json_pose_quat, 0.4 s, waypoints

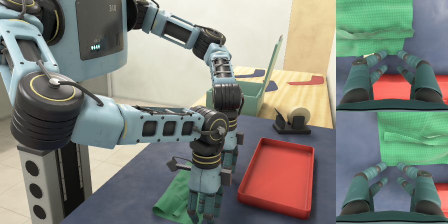R 470 -139 25, 5 0 -100, 0 100 0, 20, tips 19 -18 131, 19 18 131, -19 18 131, -19 -18 131. L 459 63 24, 5 1 -100, 0 100 1, 20, tips 19 18 131, 19 -18 131, -19 -18 131, -19 18 131. Base. Camera 623 -688 485, -39 85 -35, 91 42 1
{"right": {"position": [0.470, -0.139, 0.025], "rotation": [0.023, -0.002, 1.000, 0.001], "gripper": 0.020, "thumb": [0.019, -0.018, 0.131], "index": [0.019, 0.018, 0.131], "middle": [-0.019, 0.018, 0.131], "ring": [-0.019, -0.018, 0.131]}, "left": {"position": [0.459, 0.063, 0.024], "rotation": [0.025, 0.000, 1.000, 0.003], "gripper": 0.020, "thumb": [0.019, 0.018, 0.131], "index": [0.019, -0.018, 0.131], "middle": [-0.019, -0.018, 0.131], "ring": [-0.019, 0.018, 0.131]}, "base": [0.000, 0.000, 0.000]}

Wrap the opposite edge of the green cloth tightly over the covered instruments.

{"right": {"position": [0.470, -0.137, 0.014], "rotation": [0.024, -0.002, 1.000, 0.002], "gripper": 0.010, "thumb": [0.019, -0.013, 0.131], "index": [0.019, 0.013, 0.131], "middle": [-0.019, 0.013, 0.131], "ring": [-0.019, -0.013, 0.131]}, "left": {"position": [0.458, 0.062, 0.014], "rotation": [0.026, 0.000, 1.000, 0.002], "gripper": 0.010, "thumb": [0.019, 0.013, 0.131], "index": [0.019, -0.013, 0.131], "middle": [-0.019, -0.014, 0.131], "ring": [-0.019, 0.013, 0.131]}}
